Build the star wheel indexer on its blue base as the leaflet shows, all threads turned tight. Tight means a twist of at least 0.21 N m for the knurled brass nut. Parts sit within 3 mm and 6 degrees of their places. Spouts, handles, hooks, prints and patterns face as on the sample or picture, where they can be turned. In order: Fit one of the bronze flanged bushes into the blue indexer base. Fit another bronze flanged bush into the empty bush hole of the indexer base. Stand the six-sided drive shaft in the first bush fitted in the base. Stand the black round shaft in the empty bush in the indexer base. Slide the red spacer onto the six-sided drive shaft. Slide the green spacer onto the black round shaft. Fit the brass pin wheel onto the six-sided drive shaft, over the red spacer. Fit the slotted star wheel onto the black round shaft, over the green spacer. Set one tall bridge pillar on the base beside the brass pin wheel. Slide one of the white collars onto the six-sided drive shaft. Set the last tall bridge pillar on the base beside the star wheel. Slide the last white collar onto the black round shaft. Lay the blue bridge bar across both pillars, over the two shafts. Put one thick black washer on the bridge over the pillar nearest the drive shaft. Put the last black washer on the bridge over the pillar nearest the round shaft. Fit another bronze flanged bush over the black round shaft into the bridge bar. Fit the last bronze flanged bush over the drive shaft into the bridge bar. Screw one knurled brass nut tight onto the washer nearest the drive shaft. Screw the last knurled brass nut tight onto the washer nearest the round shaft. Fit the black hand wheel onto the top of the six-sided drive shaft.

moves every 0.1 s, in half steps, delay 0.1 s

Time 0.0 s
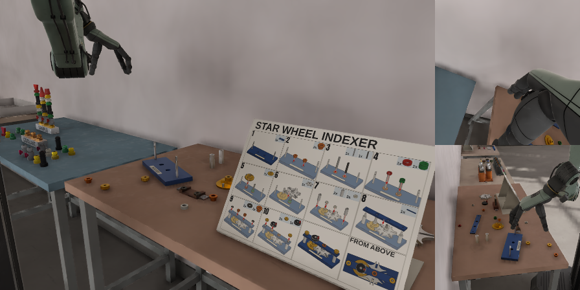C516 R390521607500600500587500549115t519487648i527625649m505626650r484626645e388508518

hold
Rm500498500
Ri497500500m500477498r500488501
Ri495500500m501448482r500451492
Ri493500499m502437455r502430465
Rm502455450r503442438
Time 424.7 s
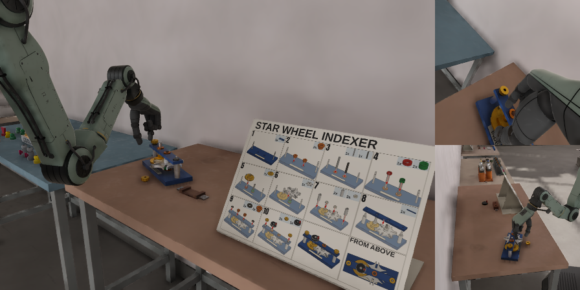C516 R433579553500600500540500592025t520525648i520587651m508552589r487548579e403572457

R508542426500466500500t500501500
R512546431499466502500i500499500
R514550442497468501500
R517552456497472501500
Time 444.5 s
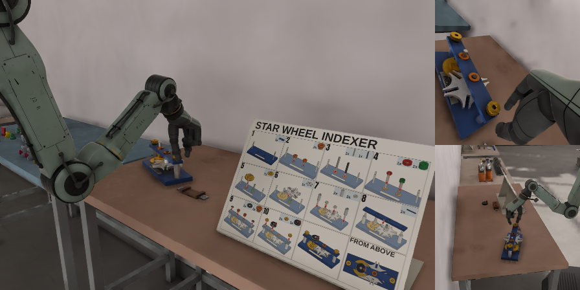C516 R470584523500600500550500587015t520532649i520581650m508552590r487549580e410574444

R454502541500496500500
R439500527500496500500
R446500503501496498500t506506499
R475500476501496498500
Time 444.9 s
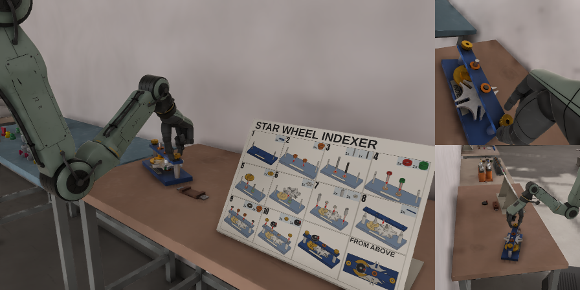C516 R462585530500600500547501588019t517528649i520581650m508552590r487549580e407574445

R515500459502496501500
R549500458
R561500476499496502500
R557502494
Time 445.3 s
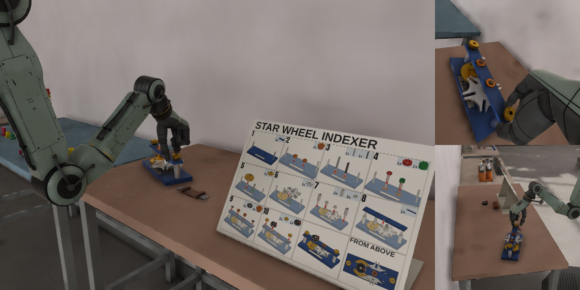C516 R463585524500600501545499590019t520532648i521588651m508552590r487549580e406575441

R522500522500498500500i500495499
R485498541500496500500i500499500
R450498539
R436500525501496498500
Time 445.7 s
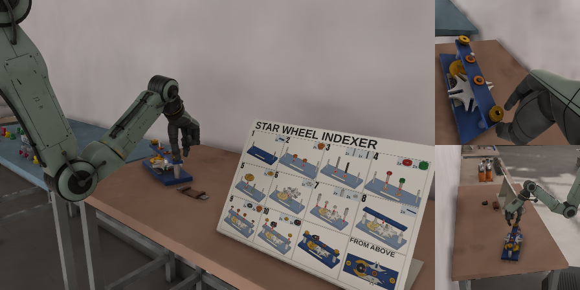C516 R467585528499600500542501591018t516529648i520580650m508552590r487549580e410574445

R447500501501496498500
R476500475500496500500t502504500
R518500462t500501501
R551500459500496500500
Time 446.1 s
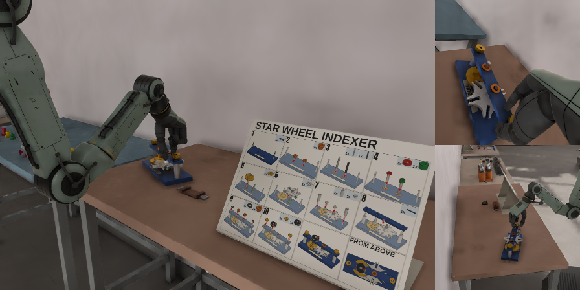C516 R459585526500600500539500592015t520532648i520581650m508552590r487549580e406575441

R563500481500496500500
R555502500499498502500
R521500523499496502500i500495499
R482498538t500500499i500499499
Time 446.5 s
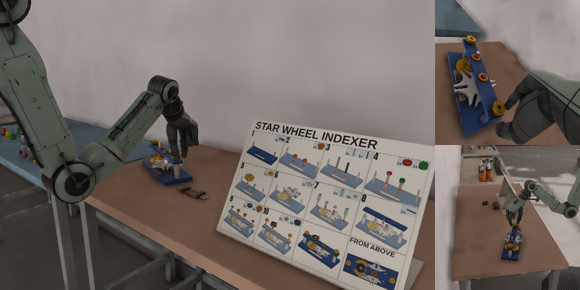C516 R470585523500600500537500593016t520532649i520581650m508552590r487549580e411574443

R448498535499496497500
R433500518501496498500i500501500
R446500495
R477500473500496500500t503504500
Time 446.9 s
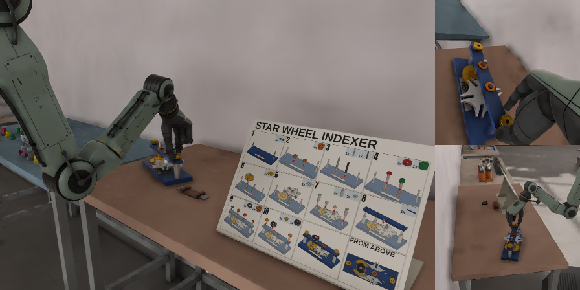C516 R461585529500600500534500594019t518528649i521580650m508552590r487549580e409574445

R521500464t501501500
R554500466501496503500
R565500485499496502500t499500500
R558502502498498499500i499492499
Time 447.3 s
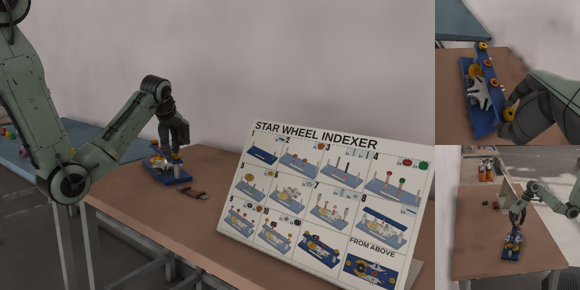C516 R463584524500600501531500595019t520532649i521588651m508552590r487549580e408575442

R520500525500496500500
R477498538500496500500i500499500
R446500531
R434500514501496498500t501500500
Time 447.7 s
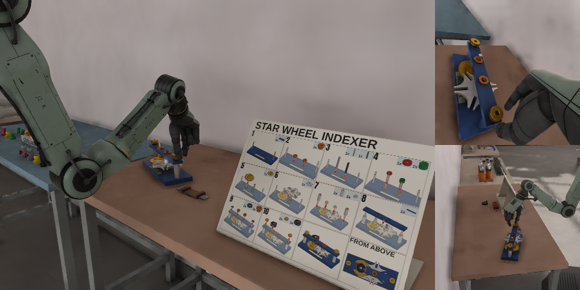C516 R468585527499600500528501596016t519531649i520580650m508552590r487549580e413573446

R448500492t506505500
R480500472500496500500t503504500
R523500465t501501500
R556500470502496501500
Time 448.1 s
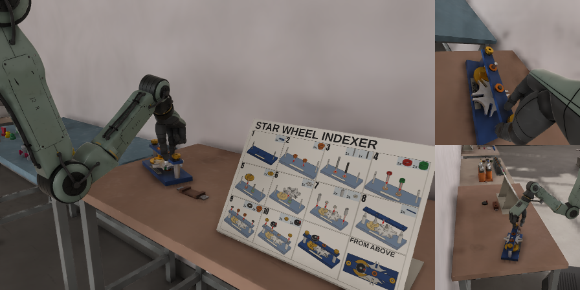C516 R458585526500600500526500597016t520531649i520581650m508552590r487549580e407575442

R564500490500496500500t499500500
R558502507497498501500i499492499
R517500525499498502500i500495499
R476500537500496500500i500499500
